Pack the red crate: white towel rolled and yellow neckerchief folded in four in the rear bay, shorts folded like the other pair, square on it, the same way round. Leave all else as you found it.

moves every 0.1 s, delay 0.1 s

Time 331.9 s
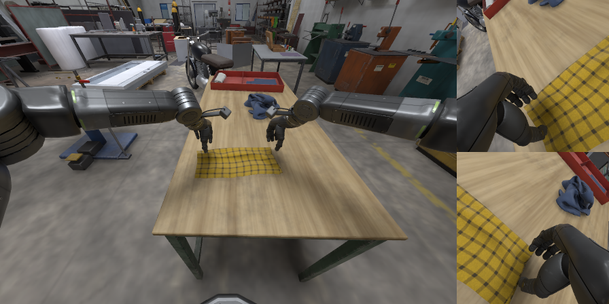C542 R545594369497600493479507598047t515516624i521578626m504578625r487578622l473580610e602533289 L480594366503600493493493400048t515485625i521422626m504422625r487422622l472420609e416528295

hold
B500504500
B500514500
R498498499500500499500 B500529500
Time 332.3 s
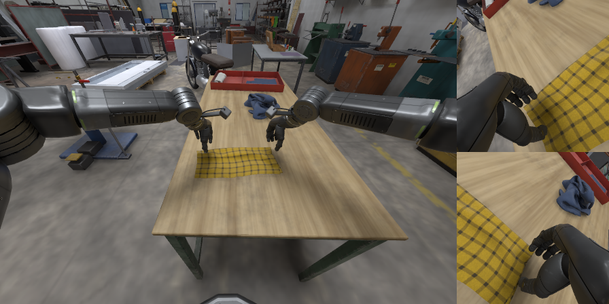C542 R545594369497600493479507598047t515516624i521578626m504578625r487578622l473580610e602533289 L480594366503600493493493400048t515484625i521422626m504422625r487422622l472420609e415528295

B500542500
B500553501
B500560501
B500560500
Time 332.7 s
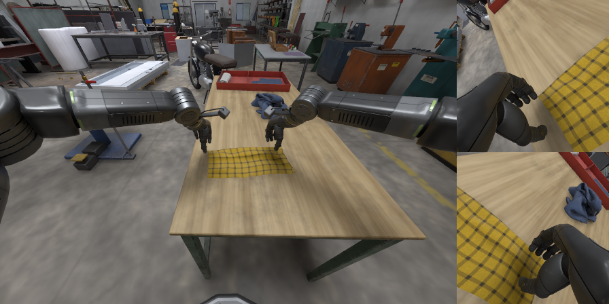C542 R544594369498600493479507598047t515516624i521578626m504578625r487578622l473580610e600532289 L479594366503600493493493400048t515484625i521422626m504422625r487422622l472420609e414528294

B500556500
B500547500
B500537500
B500522500
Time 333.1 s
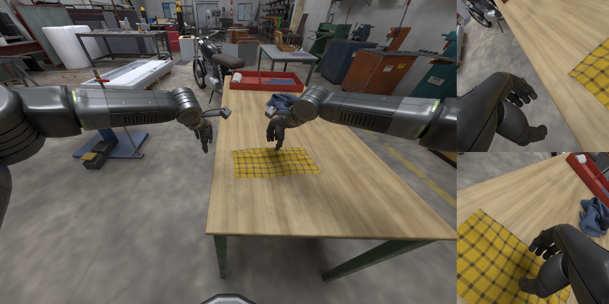C542 R545594369499600493479507598047t515516624i521578626m504578625r487578622l473580610e601533289 L480594366503600493493493400048t515484625i521422626m504422625r487422622l472420609e415528295

B500509500
B500503496
B500506489
B500513481
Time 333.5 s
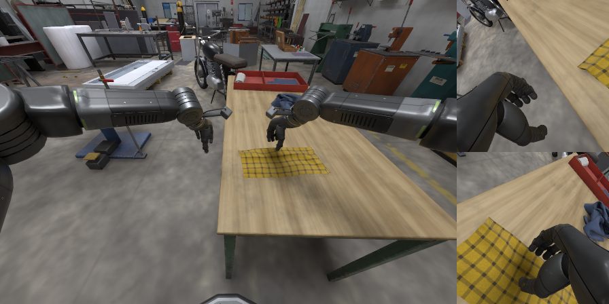C542 R546594369498600493479507598047t515516624i521578626m504578625r487578622l473580610e603533288 L481594366503600493493493400048t515484625i521422626m504422625r487422622l472420609e417528295

B500519474
L495499499 B501524467
B501528461
B501532455
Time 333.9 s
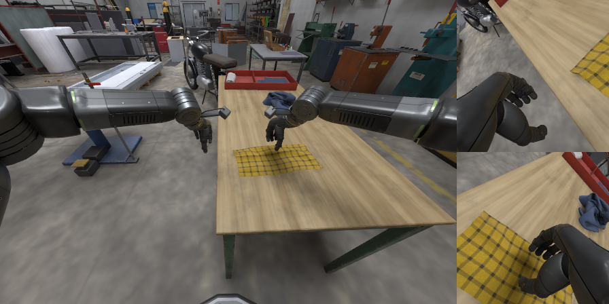C542 R545594369498600493479507598047t515516624i521578626m504578625r487578622l473580610e602532289 L479594366503600493493493400048t515484625i521422626m504422625r487422622l472420609e415528295

R501500499 B502536448
B502540442
B503543437
B503547432
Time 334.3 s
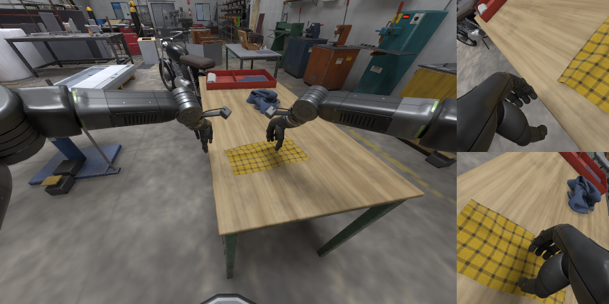C542 R545594369498600493479507598047t515516624i521578626m504578625r487578622l473580610e602533289 L480594366503600493493493400048t515484625i521422626m504422625r487422622l472420609e416528295

B503550427
B503553424
B504554422
B505556419
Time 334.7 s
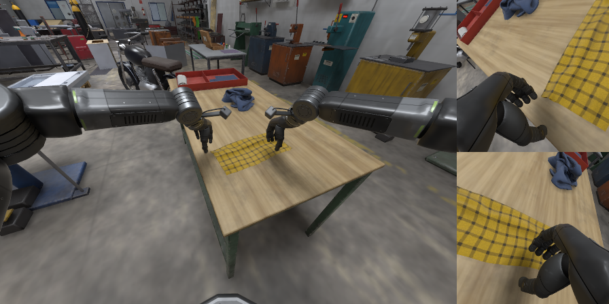C542 R545594369498600493479507598047t515516624i521578626m504578625r487578622l473580610e602533289 L480594366503600493493493400048t515484625i521422626m504422625r487422622l472420609e416528295

B505558416
B505559414
B504560414
B504560414
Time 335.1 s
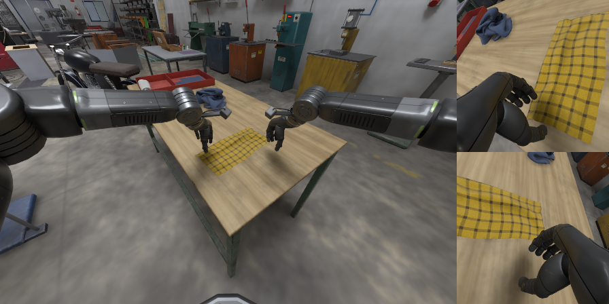C542 R545594369498600493479507598047t515516624i521578626m504578625r487578622l473580610e602533289 L480594366503600493493493400048t515484625i521422626m504422625r487422622l472420609e416528295

B505559415
B505559415
B505557417
B504556419
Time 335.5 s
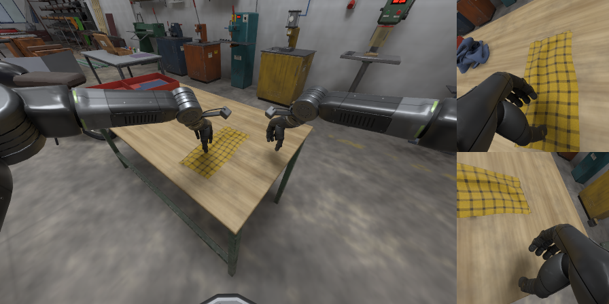C542 R545594369498600493479507598047t515516624i521578626m504578625r487578622l473580610e602533289 L480594366503600493493493400048t515484625i521422626m504422625r487422622l472420609e416528295

B504554422
B503552425
B503548430
B503546433
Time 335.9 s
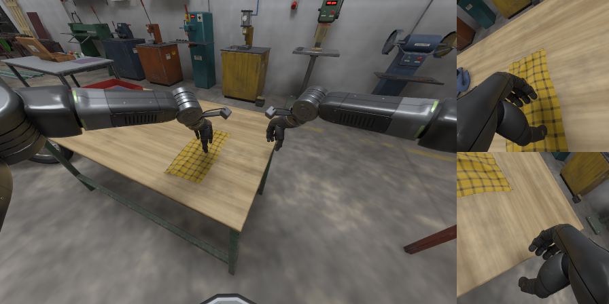C542 R545594369498600493479507598047t515516624i521578626m504578625r487578622l473580610e602533289 L480594366503600493493493400048t515484625i521422626m504422625r487422622l472420609e417528295

B503542439
B502540443
B501535450
B501531455
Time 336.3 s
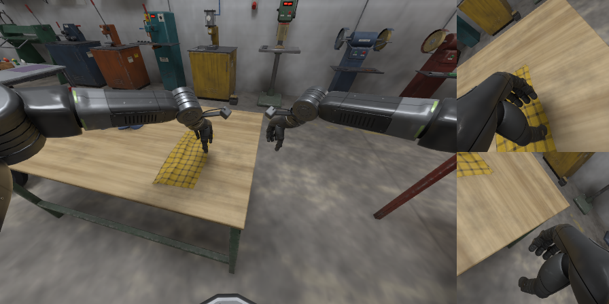C542 R545594369498600493479507598047t515516624i521578626m504578625r487578622l473580610e602533289 L480594366503600493493493400048t515484625i521422626m504422625r487422622l472420609e416528295

B501526462
B501521469
B501517476
B500512484
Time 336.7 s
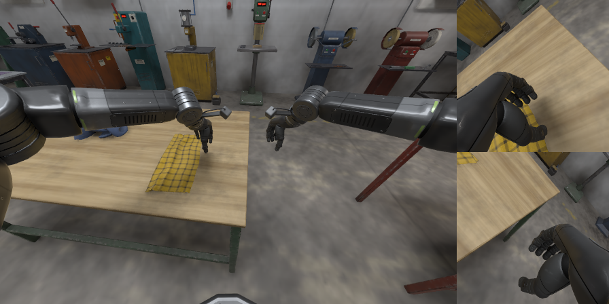C542 R545594369498600493479507598047t515516624i521578626m504578625r487578622l473580610e602533289 L480594366503600493493493400048t515484625i521422626m504422625r487422622l472420609e417528295

B500507490
B500504497
B499510500
B497523501
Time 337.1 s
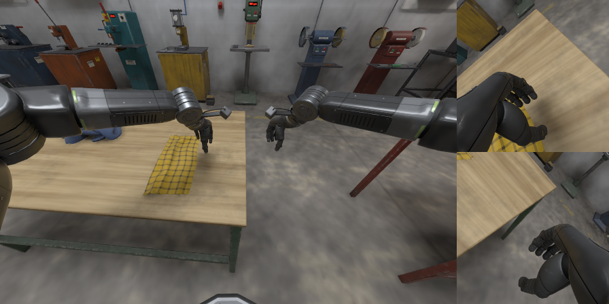C542 R545594369498600493479507598047t515516624i521578626m504578625r487578622l473580610e602533289 L480594366503600493493493400048t515484625i521422626m504422625r487422622l472420609e416528295

B496538500
B495549501
B495557501
B495562501
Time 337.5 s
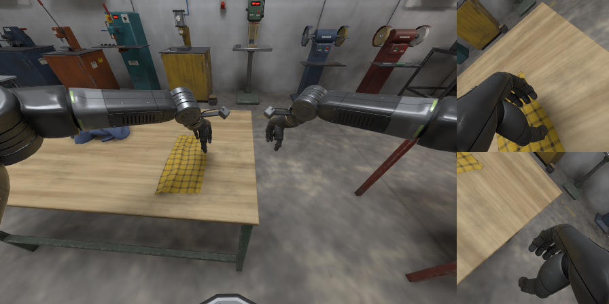C542 R544594369498600493479507598047t515516624i521578626m504578625r487578622l473580610e600532289 L479594366503600493493493400048t515484625i521422626m504422625r487422622l472420609e414528294

B494562500
B494558500
B495552501
B496543501
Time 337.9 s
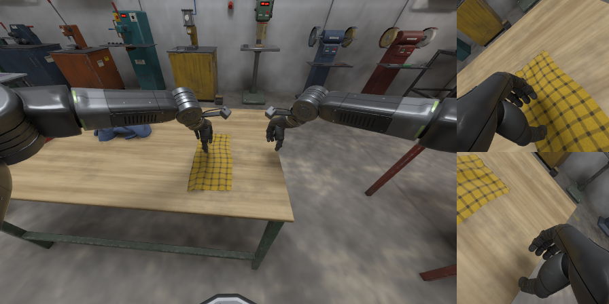C542 R545594369498600492479507598047t515516624i521578626m504578625r487578622l473580610e603533289 L480594366503600493493493400048t515484625i521422626m504422625r487422622l472420609e417528295

B497532500
B498518500
hold
hold
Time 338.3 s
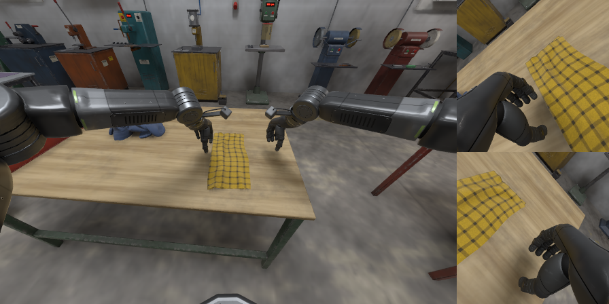C542 R546594369499600493479507598047t515516624i521578626m504578625r487578622l473580610e603533289 L481594366504600493493493400048t515484625i521422626m504422625r487422622l472420609e417528295

hold
hold
hold
hold
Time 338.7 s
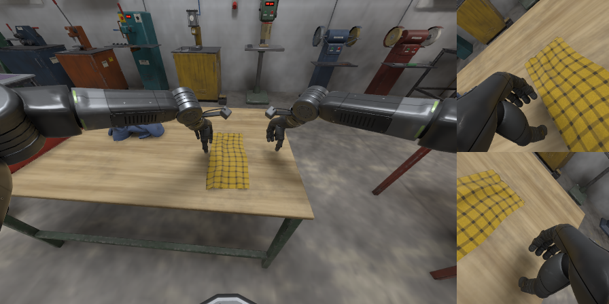C542 R545595369498600493479507598047t515516624i521578626m504578625r487578622l473580610e601533289 L480594366503600493493493400048t515484625i521422626m504422625r487422622l472420609e415528295

hold
hold
hold
R485505501501497501500t500505500i500494500m500495500r500495500l500497500 L501505503501505499500t500495500i500506500m500505500r500505500l500506500
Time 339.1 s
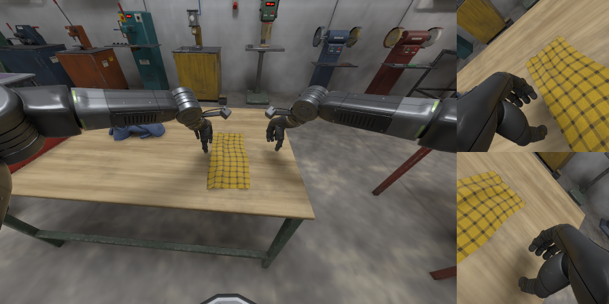C542 R545594369498600493479507598047t515516624i521578626m504578625r487578622l473580610e602533289 L480594366503600493493493400048t515484625i521422626m504422625r487422622l472420609e416528295

R470510504502494501500 L502511506502510499500
R460514506502492502500t500505500m500495500 L501515509503513498500t500495500m500505500r500505500l500504500
R461514507503492502500t500508499i500496499m500498500l500497500 L502514509503513498500t501492499i500504499
R462514505503492502500t500501500i500500499l500500499e477509515 L503514508503513498500t500499500i500501500
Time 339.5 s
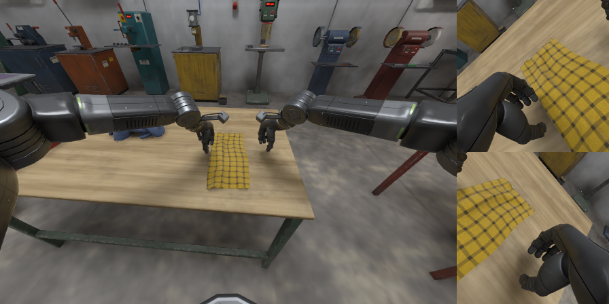C542 R535598371497600494472505596037t515520625i521572626m504573625r487573622l473577610e597535293 L481598368504600495482496402038t515480625i521428626m504427625r487426622l472425609e415532296

R463513505503492502500i500501500l500498500e476509514 L503513508503513498500t500501500i500499500
R462513505502492502500l500499500e475512514 L502513508503513498500
R465514505502492502500e476514513 L502514508502511498500
R476514503 L503514505501507499500
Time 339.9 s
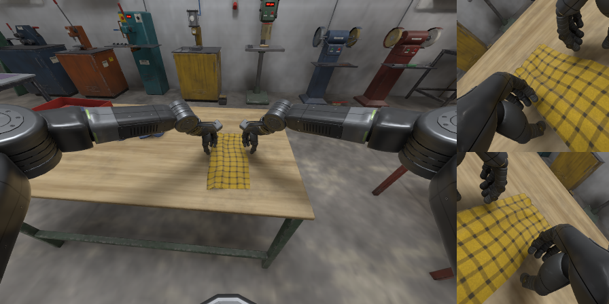C542 R520604373495600497462501592035t515522624i521572625m504572625r487573622l473575609e588539298 L482604372505600498464500407036t515478624i521428625m504428625r487428622l472425609e414539297

R488512501 L504512501
R496511499501500501500 L504511498
R498510498 L503511498
R499507498 L501507499
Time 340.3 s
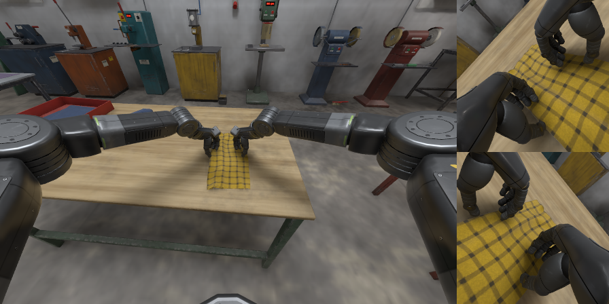C542 R513610374494600498458499591035t515522624i521572625m504572625r487573622l473574609e583543301 L483610374506600498458501409036t515479624i521428625m504428625r487428622l472425609e415543298

hold
L500499499
hold
hold
R500502500500503500500 L501502499500498500500
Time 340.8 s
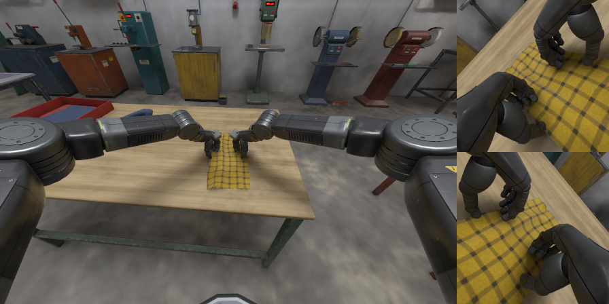C542 R513612374493600498458499591035t515522624i521572625m504572625r487573622l473574609e583544301 L484612374506600498458501409036t515479624i521428625m504428625r487428622l472425609e415545299

R500505500500505500500 L502505499500495500500
R500506499500504500500 L502506499e506499502
R500504498 L501504499
R500504498 L500503499
